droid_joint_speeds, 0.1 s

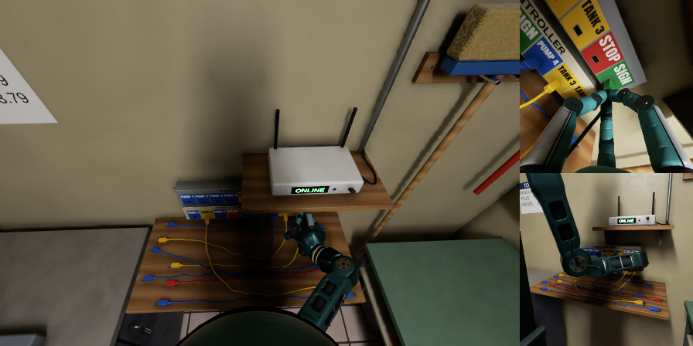R joints 44 7 85 67 -84 -16, 547 -173 1055, 100 1 -9, 6 -87 50, 2, tips 0 -8 154, 11 6 153, -6 4 155. Torso joints 834. Base. Camera 108 -2 1733, 68 -2 -73, -3 -100 0

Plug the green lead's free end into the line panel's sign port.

[0.01, -0.01, 0.02, 0.00, -0.01, 0.00, 0.98, 0.000, 0.076, -0.046, -0.087, -0.051, -0.061, 0.088, -0.050, -0.070, 0.000, 0.000, 0.000, 0.00]
